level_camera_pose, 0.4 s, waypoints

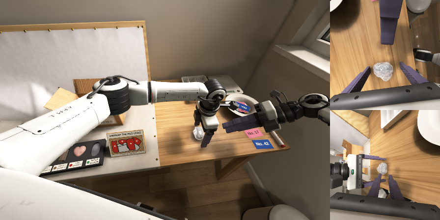R 266 440 294, -76 64 11, 63 77 -9, 26. L 167 508 307, 5 100 0, 8 0 -100, 108. Base. Head 15 48. Camera 529, 0 74 67, 100 0 0
R566610324424564511563577491026 L542627327505600500508500400108 B500500500 E500500

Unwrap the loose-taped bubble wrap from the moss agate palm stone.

L541627327540592503508500400108
